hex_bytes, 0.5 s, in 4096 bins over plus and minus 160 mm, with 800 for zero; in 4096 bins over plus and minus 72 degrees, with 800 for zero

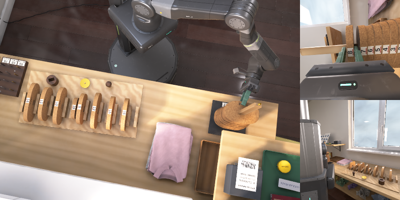R 447 1253 257, -42 0 -91, 0 100 0, 26. Base. Camera 1478, 1 98 21, 100 -1 0

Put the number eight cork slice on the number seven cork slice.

8088316C5800800800C37800800800
